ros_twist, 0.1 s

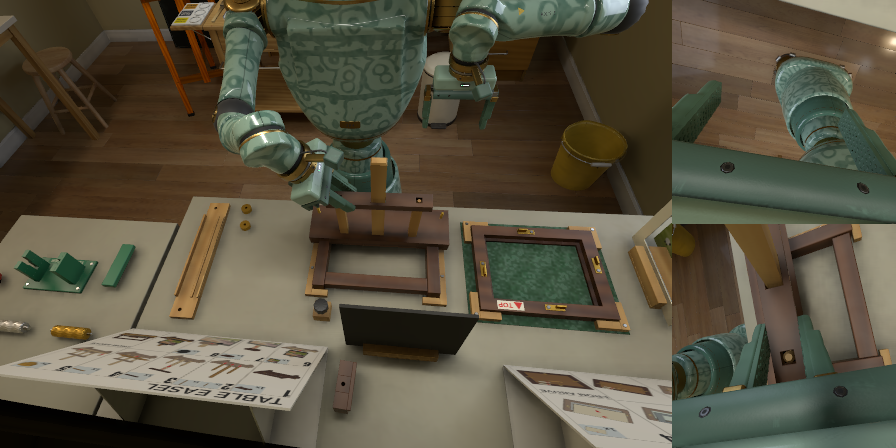R 555 44 1046, -14 57 -81, 99 0 -17, 27. L 328 252 1044, 0 0 -100, 0 -100 0, 110. Base. Camera 991 116 1584, -57 -13 -81, -12 99 -8

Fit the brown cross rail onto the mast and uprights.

right_twist: {linear: {x: -0.004, y: 0.003, z: 0.002}, angular: {x: 0.00, y: 0.00, z: 0.00}}
right_gripper: {position: 0.046}
left_twist: {linear: {x: 0.000, y: 0.000, z: 0.000}, angular: {x: 0.00, y: 0.00, z: 0.00}}
left_gripper: {position: 0.110}
cmd_vel: {linear: {x: 0.000, y: 0.000}, angular: {z: 0.00}}
